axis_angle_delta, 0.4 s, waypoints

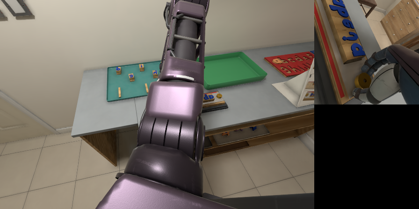R 68 -519 55, 5 -2 -100, -89 45 -6, 31, tips 13 18 104, 19 61 105, 5 61 105, -8 34 56, -18 32 50. Base. Head -74 53. Camera 69 -76 593, 16 -58 -80, -96 -27 0

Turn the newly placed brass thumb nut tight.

position: 0.0 0.0 0.1; rotation: 0.00 0.01 1.00 51.9; gripper: 3.1; thumb: 0.0 0.0 0.0; index: 0.0 0.0 0.0; middle: 0.0 -0.1 0.0; ring: 0.0 0.0 0.0; little: -0.1 0.1 -0.1
base: 0.0 0.0 0.0
